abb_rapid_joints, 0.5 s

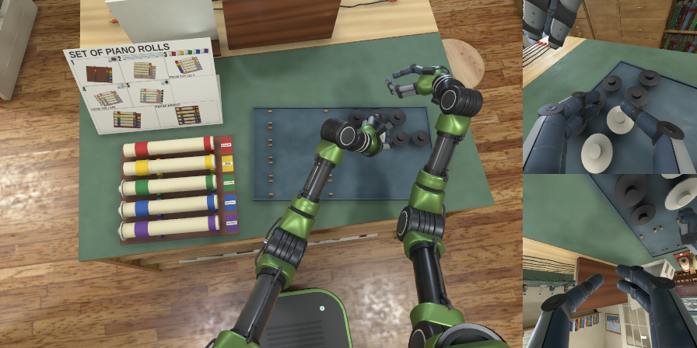R joints 21 47 80 21 -70 -138, 806 -357 181, 49 57 -65, -76 65 0, 17, tips 0 -18 145, 12 17 147, -12 17 146. L joints -33 51 59 49 -84 41, 684 -316 111, 52 -65 -56, -85 -47 -24, 28, tips 0 23 145, 12 -22 146, -12 -22 147. Torso joints 488. Base. Camera 251 115 1194, 30 -3 -95, -13 -99 0
T_ROB_R: MoveAbsJ [21.1,47.4,79.5,20.5,-70.1,-138.1], vmax, fine, tool0;
T_ROB_R: g_MoveTo 17.5;
T_ROB_R: Set_thumb [0.0,-17.7,145.3];
T_ROB_R: Set_index [11.5,16.8,146.8];
T_ROB_R: Set_middle [-11.5,17.0,146.5];
T_ROB_L: MoveAbsJ [-33.2,51.1,58.7,48.8,-84.2,41.3], vmax, fine, tool0;
T_ROB_L: g_MoveTo 28.2;
T_ROB_L: Set_thumb [0.0,23.5,145.3];
T_ROB_L: Set_index [11.5,-21.8,146.4];
T_ROB_L: Set_middle [-11.5,-21.9,146.7];
Set_torso [488.3];
Set_base [0.0,0.0,0.0];

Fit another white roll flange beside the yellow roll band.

T_ROB_R: g_MoveTo 17.3;
T_ROB_R: Set_thumb [0.0,-17.3,145.9];
T_ROB_R: Set_index [11.5,16.7,146.8];
T_ROB_R: Set_middle [-11.5,17.2,146.5];
T_ROB_L: MoveAbsJ [-34.0,50.6,57.9,49.2,-82.7,36.7], vmax, fine, tool0;
T_ROB_L: g_MoveTo 28.1;
T_ROB_L: Set_thumb [0.0,23.9,145.6];
T_ROB_L: Set_index [11.5,-21.9,146.3];
T_ROB_L: Set_middle [-11.5,-22.5,146.9];
Set_base [0.0,0.1,0.0];
